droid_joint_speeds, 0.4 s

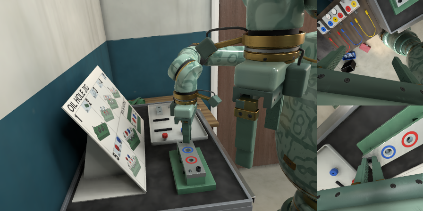R joints 104 16 -89 92 -122 113 61, 474 -30 1032, 1 -1 -100, 37 93 0, 11. L joints 157 49 -126 106 164 -113 37, 418 272 1204, 1 0 -100, -71 -70 0, 110. Torso joints 318. Base. Camera 577 546 1388, -4 -92 -39, -99 8 -9

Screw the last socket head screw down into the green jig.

[0.00, 0.01, 0.00, 0.00, 0.00, 0.00, -0.01, 0.75, 0.00, 0.00, 0.00, 0.00, 0.00, 0.00, 0.00, 0.00, 0.000, 0.000, 0.000, 0.000]
